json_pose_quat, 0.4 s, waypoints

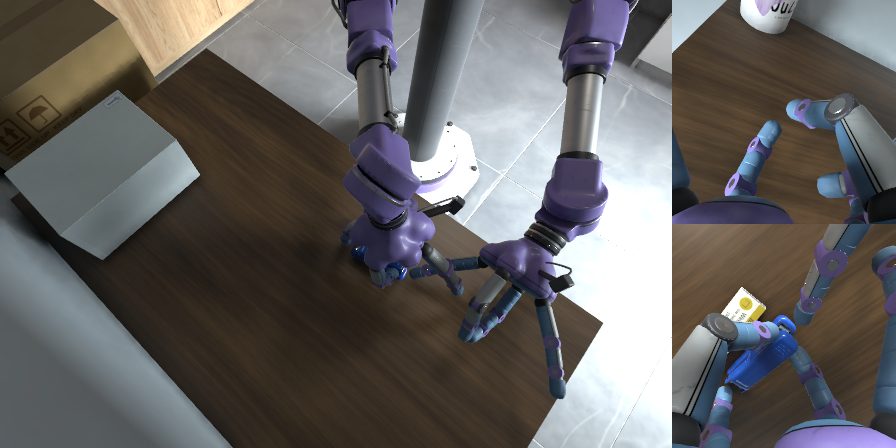R 724 -177 50, 9 17 -98, 87 -49 0, 21, tips 0 -21 177, 116 0 176, 0 20 177, -116 0 177. L 855 -62 73, 70 -59 -40, 5 -52 85, 16, tips 0 18 179, 146 0 157, 0 -18 179, -146 0 157. Camera 973 -255 783, -41 -5 -91, -2 100 -5
{"right": {"position": [0.724, -0.177, 0.050], "rotation": [0.050, -0.858, -0.504, -0.082], "gripper": 0.021, "thumb": [0.000, -0.021, 0.177], "index": [0.116, 0.000, 0.176], "middle": [0.000, 0.020, 0.177], "ring": [-0.116, 0.000, 0.177]}, "left": {"position": [0.855, -0.062, 0.073], "rotation": [0.443, 0.811, 0.207, 0.321], "gripper": 0.016, "thumb": [0.000, 0.018, 0.179], "index": [0.146, 0.000, 0.157], "middle": [0.000, -0.018, 0.179], "ring": [-0.146, 0.000, 0.157]}}

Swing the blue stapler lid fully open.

{"right": {"rotation": [0.050, -0.856, -0.508, -0.082], "gripper": 0.007, "thumb": [0.000, -0.009, 0.170], "middle": [0.000, 0.003, 0.167], "ring": [-0.116, 0.000, 0.176]}, "left": {"position": [0.849, -0.077, 0.070], "middle": [0.000, -0.018, 0.178], "ring": [-0.147, -0.001, 0.157]}}
